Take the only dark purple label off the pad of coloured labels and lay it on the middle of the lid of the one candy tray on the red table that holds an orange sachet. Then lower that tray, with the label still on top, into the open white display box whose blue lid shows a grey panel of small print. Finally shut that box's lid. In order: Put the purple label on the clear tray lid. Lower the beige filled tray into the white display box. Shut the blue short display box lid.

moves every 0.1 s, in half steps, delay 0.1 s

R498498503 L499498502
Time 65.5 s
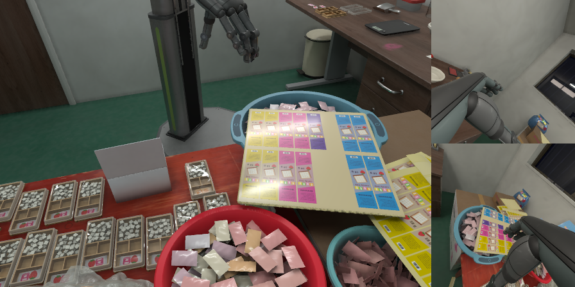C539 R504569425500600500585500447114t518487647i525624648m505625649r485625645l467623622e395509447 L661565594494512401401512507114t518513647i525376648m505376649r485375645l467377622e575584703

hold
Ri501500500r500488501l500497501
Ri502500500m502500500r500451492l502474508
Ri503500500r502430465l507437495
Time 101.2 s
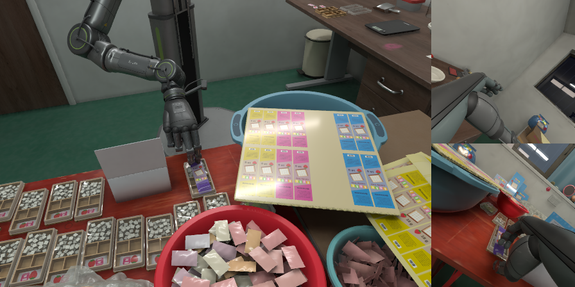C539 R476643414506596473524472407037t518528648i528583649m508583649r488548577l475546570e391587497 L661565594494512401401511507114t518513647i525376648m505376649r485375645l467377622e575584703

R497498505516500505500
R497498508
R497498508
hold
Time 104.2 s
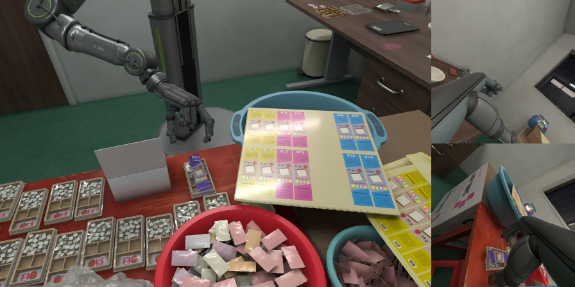C539 R475631420505587452597485483084t518505648i528606649m508607649r488548579l475546571e374561484 L661565594494512401401511507114t518513647i525376648m505376649r485375645l467377622e575584703

R497494505488458516500
R497494505487460513500
R497492505488462511500
R497494505488464511500
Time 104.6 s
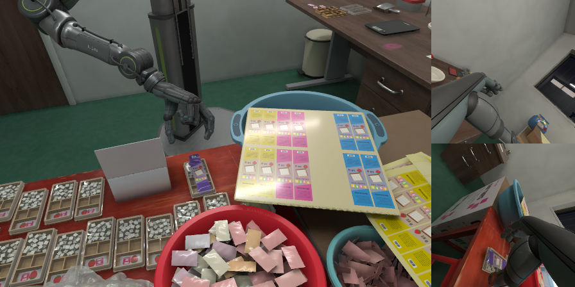C539 R474630420509584447600494507084t518505648i528606649m508607649r488548579l475546571e373557481 L661565594494512401401511507114t518513647i525376648m505376649r485375645l467377622e575584703

R498494503492470509500
R498496503493478507500
hold
R499498502499494502500
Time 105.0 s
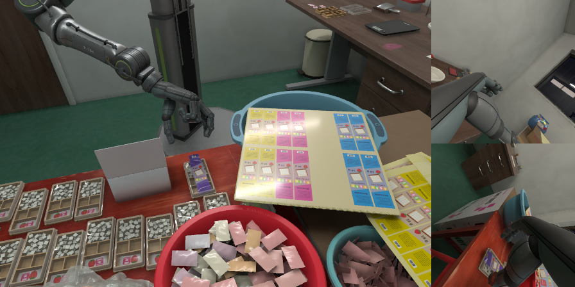C539 R474629421514582444597500524084t518505648i528606649m508607649r488548579l475546571e373553479 L661565594494512401401511507114t518513647i525376648m505376649r485375645l467377622e575584703

hold
hold
R499498502
hold
Ri499501500m500499500
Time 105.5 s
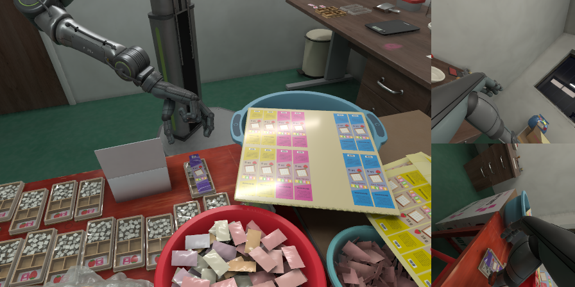C539 R474629421515582444597500526084t518505648i528606649m508607649r488548579l475546571e373553479 L661565594494512401401511507114t518513647i525376648m505376649r485375645l467377622e575584703

Rt500496500i497506500m499485496
Rt500490500i494512500m498460478
Rt500485499i492514499m499452456
Rt500487499i493511498m500463451
Rt500492499m501484466
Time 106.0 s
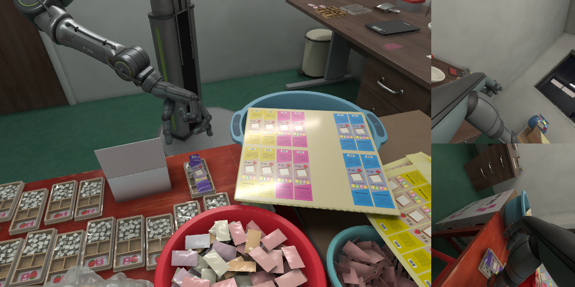C539 R474629421515582444597500526080t518495648i523619649m506567627r488548579l475546571e373553479 L661565594494512401401511507114t518513647i525376648m505376649r485375645l467377622e575584703

hold
Rm501499493
Rm501500495
R501504498t500503501i499491502
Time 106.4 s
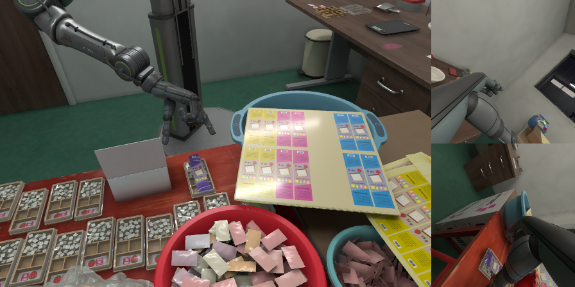C539 R474629421515582444597500526083t518487647i518624648m507552592r488548579l475546571e373553479 L661565594494512401401511507114t518513647i525376648m505376649r485375645l467377622e575584703

R503514492t500507501i499488501m500500498
R504524486t500510501i500486501
R503530483t500511500i500489500
R503532480t500510500i500495500
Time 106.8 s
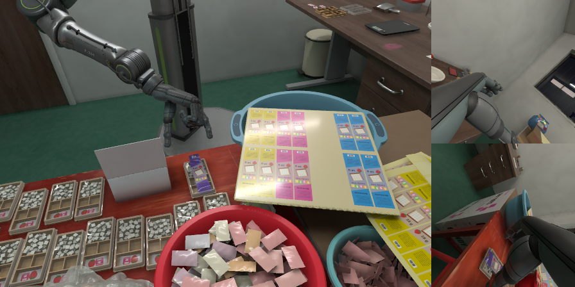C539 R475631419515582444597500526070t518494648i518612649m508552589r488548579l475546571e374556479 L661565594494512401401511507114t518513647i525376648m505376649r485375645l467377622e575584703

R504532482500502500500t500510500i500495500
R504530482t500502500
R503528483t500505500i500491500m500500498r500500498l500500498
R503526483t500501500i500498500m500501500r500499500l501500500
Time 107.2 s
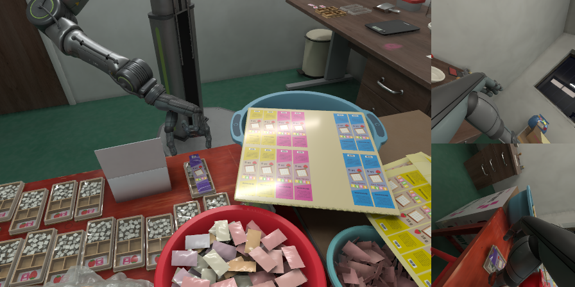C539 R476637416514582444597500525055t518505648i518604649m507552589r488548579l475546571e378562480 L661565594494512401401511507114t518513647i525376648m505376649r485375645l467377622e575584703

R503526483t500501500m500500501
R503524483t500502500m500500501r500500501l500500501
R502522485
R502520489
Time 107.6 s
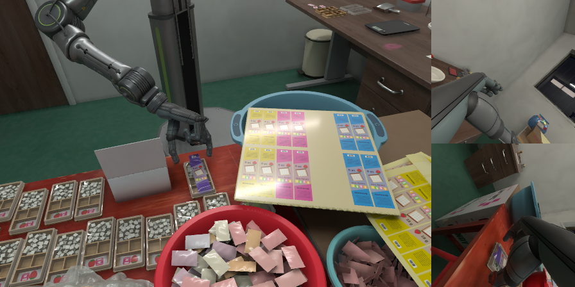C539 R476642413514582444597500525052t518507648i518602649m507552589r488547578l475546571e382567481 L661565594494512401401511507114t518513647i525376648m505376649r485375645l467377622e575584703

R501518491
R501514494t500501500
hold
hold
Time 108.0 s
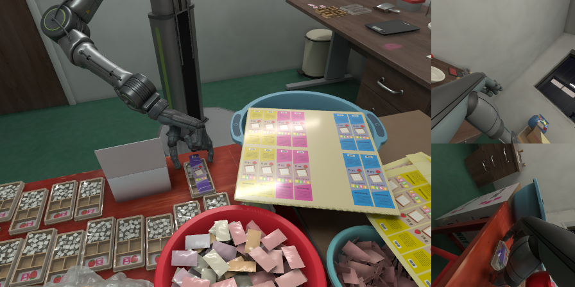C539 R477646411514582444597500525051t518508648i518602649m507552589r488548579l474546571e384570481 L661565594494512401401511507114t518513647i525376648m505376649r485375645l467377622e575584703

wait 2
Rt500503500i500496500
Rt500507500i500493500
Rt500510500i500490500
Rt500511500i500494500
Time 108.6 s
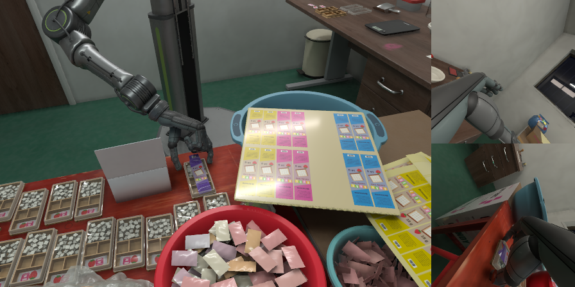C539 R477646411514582444597500525046t518511648i518599649m507552589r488548579l474546571e385570481 L661565594494512401401511507114t518513647i525376648m505376649r485375645l467377622e575584703

Rt500504500i500495500
Ri501495500m500500499r500500499l501500499
Rt500509499i501488499m500500496r500500497l501501497
Rt501515498i502483498r500500496
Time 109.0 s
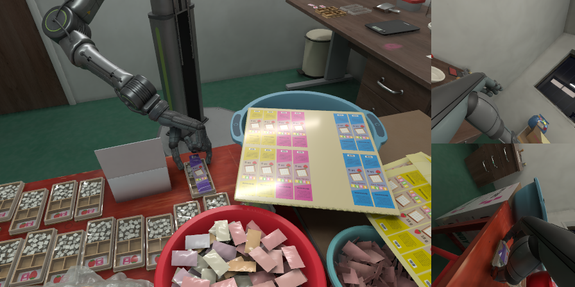C539 R477646411514582444597500525039t518516648i518594649m507552588r488548578l474546571e385570481 L661565594494512401401511507114t518513647i525376648m505376649r485375645l467377622e575584703

Rm500500496l501500497
Rt501517497i501482497m500500496r500500497l501500497
Rm500500496r500500497
Rt501517498m500500496r500500497l500500497
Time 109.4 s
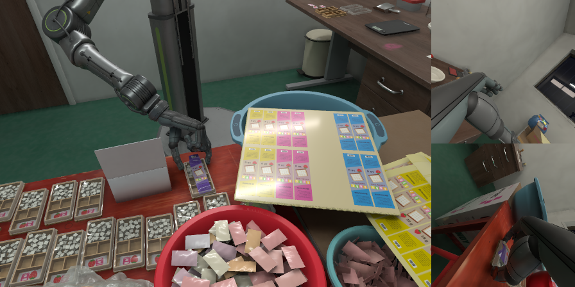C539 R477646411514582444597500525038t518517648i518593649m507552583r488548574l475547567e385570481 L661565594494512401401511507114t518513647i525376648m505376649r485375645l467377622e575584703

Rm500500496r500501497l500500497
Rm500500496r500501497
R499494502m500500497r500501497l500501497
R499480506t501518498m500501497r499501497
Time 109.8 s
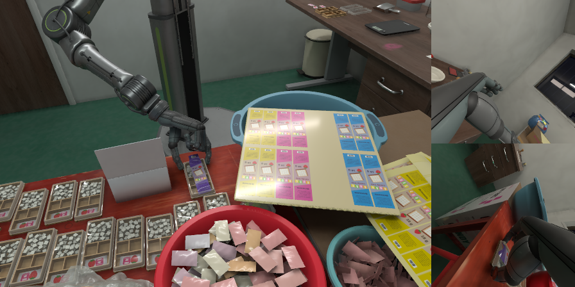C539 R477646411514582444597500525038t518517648i517592649m508552578r489548570l475547563e385570481 L661565594494512401401511507114t518513647i525376648m505376649r485375645l467377622e575584703

R500460512
R500442519500506500500m500501498r499501498l500501499
R501432524500510500500
R501430529500516500500
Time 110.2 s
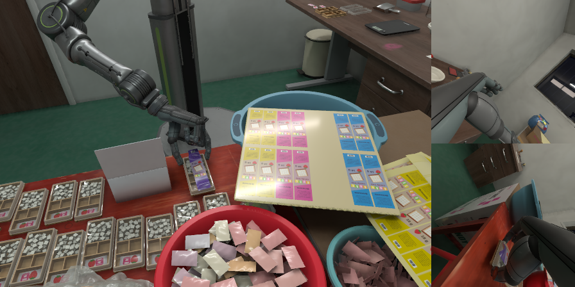C539 R477641412513582444597500524038t518517648i517592649m508553575r488549568l474548561e382566480 L661565594494512401401511507114t518513647i525376648m505376649r485375645l467377622e575584703

R501432529498520499500r500502499l500501500
R503434530498522499500
R504438528500526500500
R508438526500532500500
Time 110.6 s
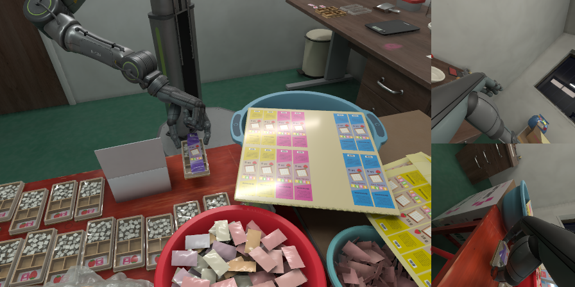C539 R477630417507582443599501514038t518517648i517592649m508553574r488551567l474550561e377558479 L661565594494512401401511507114t518513647i525376648m505376649r485375645l467377622e575584703

R510444522500538500500
R516456512498542499500
R518472502498546499500
R519484495498546499500
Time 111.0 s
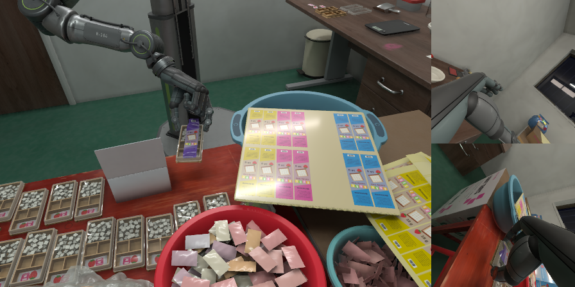C539 R478621420496582443600501494038t518517648i517592649m508553574r488551566l474550561e376556477 L661565594494512401401511507114t518513647i525376648m505376649r485375645l467377622e575584703

R520490494498546499500
R519492493498546499500
R519494493498546499500
R519494493499546502500
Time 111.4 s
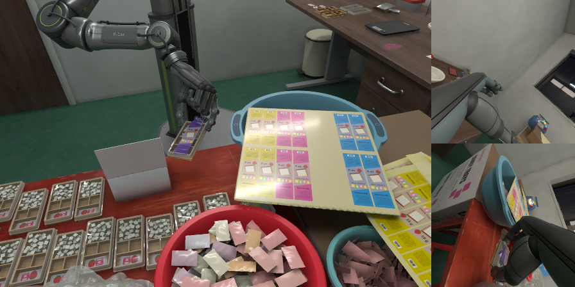C539 R481619419481582446594500467038t518517648i517592649m508553574r488551566l474550561e384568479 L661565594494512401401511507114t518513647i525376648m505376649r485375645l467377622e575584703

R519494493499546502500
R519494493499546502500
R519494493500546500500
R517496492500544500500
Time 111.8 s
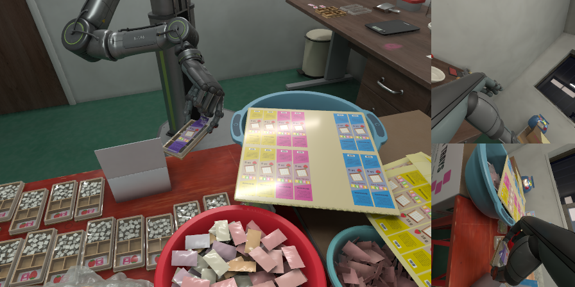C539 R483618418467582453582500443038t518517648i517592649m508553574r488551566l474550561e397581481 L661565594494512401401511507114t518513647i525376648m505376649r485375645l467377622e575584703

R512494489500544500500t500517498
R498496485499544502500
R479494477499546502500
R455496470499546502500
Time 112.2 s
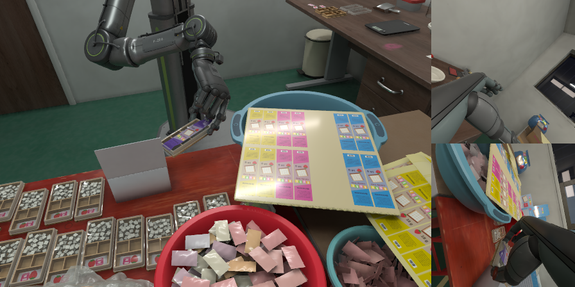C539 R485617416456582463564499423038t518517648i517592649m508553574r488551566l474550561e411589481 L661565595494512401401511507114t518513647i525376648m505376649r485375645l467377622e575584703

R439496462500546500500
R428496457500544500500
R423496457502542497500
R418498458504534490500
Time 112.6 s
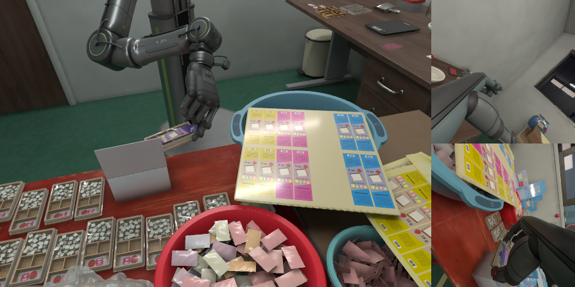C539 R476617411448582476541500409038t518517648i517592649m508553574r488551566l474550561e413586476 L661565595494512401401511507114t518513647i525376648m505376649r485375645l467377622e575584703

R420500462506524483500
R434500471505512480500
R451500481504504482500
hold
